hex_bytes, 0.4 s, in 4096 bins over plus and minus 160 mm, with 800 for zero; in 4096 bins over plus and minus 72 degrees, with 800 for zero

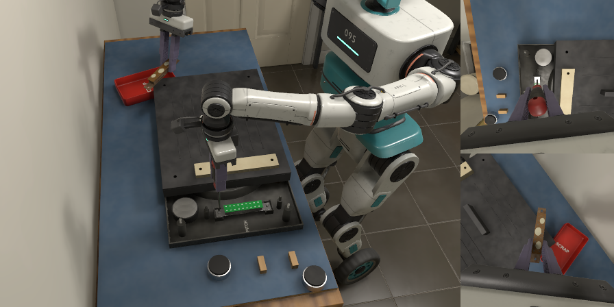R -189 844 1139, -14 97 -21, -83 0 56, 23. L -23 850 688, 0 100 0, -31 0 95, 32. Base. Camera 1020, 1 74 67, 100 -1 0

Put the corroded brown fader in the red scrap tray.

657C2684F79A7E79B0E0E8027F48018007FE255DB2800800800
